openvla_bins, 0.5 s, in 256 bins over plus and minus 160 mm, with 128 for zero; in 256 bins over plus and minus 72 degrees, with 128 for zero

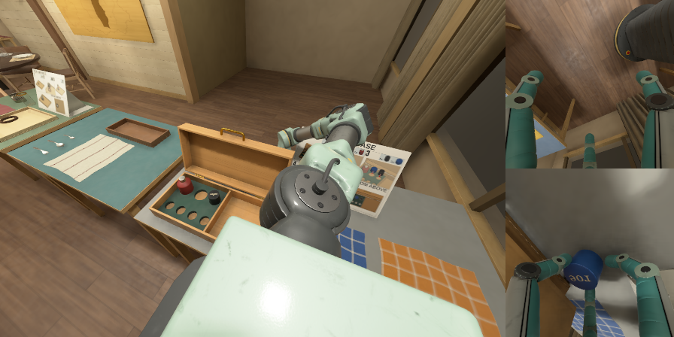R 108 82 824, -17 89 42, 98 10 20, 60, tips 0 -39 147, 30 17 146, -34 20 147. L -328 622 -207, 0 70 72, 39 -66 64, 142, tips 0 82 147, 71 -41 147, -71 -41 147. Base. Head -67 46. Camera 1481, 0 -70 -72

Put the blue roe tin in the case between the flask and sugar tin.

124 98 157 128 128 128 70 128 132 126 123 125 126 134 124 126 128 128 128 128 128 128 255 128 128 128 128 128 128 128 128 128 128 128 128 128 128
